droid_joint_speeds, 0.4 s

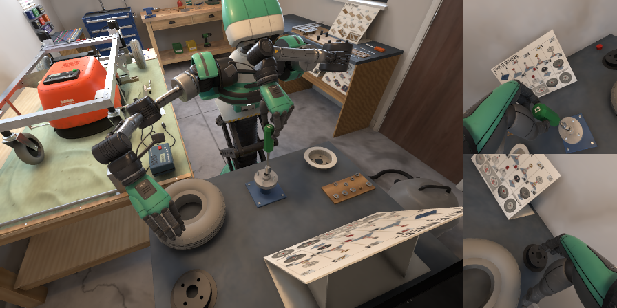R joints 86 64 -55 64 93 -77 -30, 599 -460 191, 0 0 -100, 89 46 0, 96, tips 15 -10 124, 21 99 126, 4 104 126, -12 104 122, -28 102 103. L joints 115 3 -78 85 67 -100 88, 499 -119 289, 4 -8 -100, -99 -16 -2, 14, tips 14 -27 124, 15 -66 125, 7 -45 62, -10 -43 56, -22 -42 51. Torso joints 225. Base. Camera 950 -368 690, -70 19 -69, 33 94 -7

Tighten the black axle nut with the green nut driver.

[0.00, 0.00, 0.00, 0.00, 0.00, 0.00, 0.00, 0.00, 0.000, 0.000, 0.000, 0.000, 0.000, 0.000, 0.000, 0.000, 0.000, 0.000, 0.000, 0.000, 0.000, 0.000, 0.000, -0.03, 0.00, -0.01, 0.04, -0.02, 0.03, 0.00, 1.00, 0.002, 0.000, 0.000, 0.000, 0.000, 0.000, 0.000, 0.000, 0.000, 0.000, 0.000, 0.000, 0.000, 0.000, 0.000, 0.000, 0.000, 0.000, 0.000]
